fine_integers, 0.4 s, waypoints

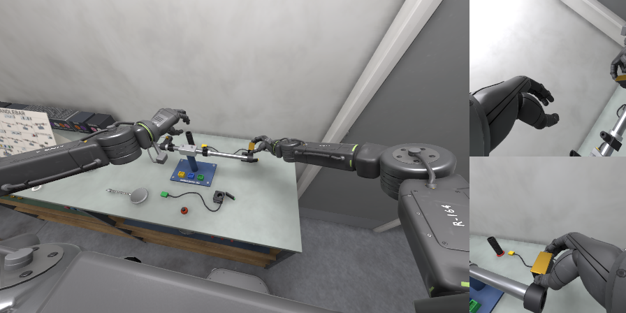R 628 28 198, -2 74 -67, 100 2 -1, 35, tips 12 13 104, 20 61 105, 5 61 105, -8 36 47, -18 35 43. L 502 260 386, 63 -5 -77, -72 33 -61, 23, tips 13 -22 104, 20 -57 106, 6 -58 105, -8 -34 55, -18 -33 50. Base. Head 11 50. Camera 131 16 718, 63 12 -77, 19 -98 0
62821,2781,19842,-17063,-17414,-7501,3536,1207,1317,10441,2042,6094,10546,518,6133,10536,-817,3597,4702,-1837,3489,4316,50182,25998,38624,-14571,20945,-5797,2271,1303,-2199,10429,1986,-5664,10554,550,-5796,10510,-841,-3364,5539,-1815,-3329,4961,0,0,0,1861,8679

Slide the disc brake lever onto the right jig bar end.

62794,2755,19939,-17062,-17418,-7490,2035,1915,5845,8426,1743,3778,9744,424,4012,9633,-824,3615,4689,-1812,3493,4323,49728,18787,33649,-11396,20533,-3222,2344,1283,-2048,10458,2008,-5698,10575,551,-5714,10533,-841,-3364,5639,-1757,-3336,4894,-3,12,1,1861,8679
